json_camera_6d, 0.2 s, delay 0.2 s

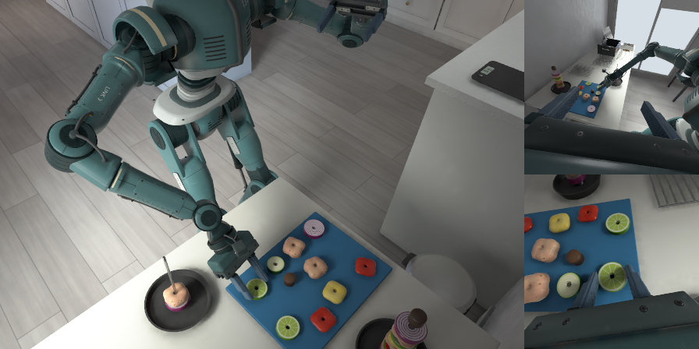R -15 258 891, 51 81 27, -60 57 -56, 47. L 190 -338 901, -53 80 -28, -79 -35 50, 110. Base. Camera 853, 0 -69 -72
{"right": {"position": [-0.015, 0.258, 0.891], "rotation": [0.612, -0.126, -0.781, -0.602, 0.566, -0.563], "gripper": 0.047}, "left": {"position": [0.190, -0.338, 0.901], "rotation": [-0.301, -0.481, -0.823, -0.794, -0.352, 0.496], "gripper": 0.110}, "base": [0.000, 0.000, 0.000]}

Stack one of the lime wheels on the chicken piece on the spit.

{"right": {"position": [-0.015, 0.254, 0.887], "rotation": [0.612, -0.127, -0.781, -0.602, 0.565, -0.564], "gripper": 0.044}, "left": {"position": [0.190, -0.338, 0.902], "rotation": [-0.301, -0.481, -0.823, -0.793, -0.352, 0.496], "gripper": 0.110}, "base": [0.000, 0.000, 0.000]}
